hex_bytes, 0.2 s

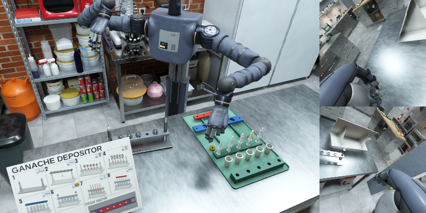R -287 512 1201, 0 100 0, -40 0 -92, 96, tips 15 -12 123, 21 106 124, 4 106 125, -13 107 122, -28 104 102. L 233 702 731, 0 100 0, 36 0 93, 22, tips 16 -27 124, 24 -63 126, 7 -65 125, -10 -43 56, -22 -42 51. Base. Camera 914, 1 60 80, 100 -2 0

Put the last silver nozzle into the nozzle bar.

800800800800800800000800800800800800800800800800800800800800800800A5583E7A87F97FB7C4ED7800800800800800800800800800800800800800800800800800800
